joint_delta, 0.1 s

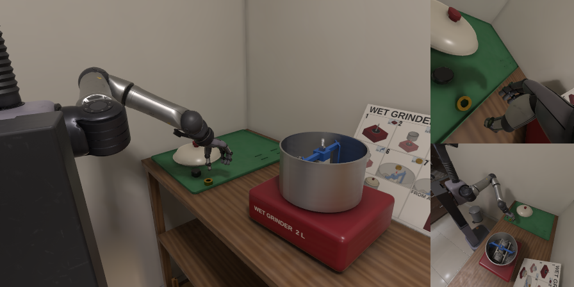R joints 103 -9 -66 129 135 -48 -76, 294 -473 92, -1 -1 -100, 40 -92 0, 50, tips 12 8 105, 18 71 106, 3 71 105, -11 71 102. Torso joints 821. Base. Camera -568 -209 532, 89 -27 -38, -31 -95 -6

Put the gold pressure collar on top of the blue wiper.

R440478540469584455434501t500500500i500500500m500500500r500500500 B500500500
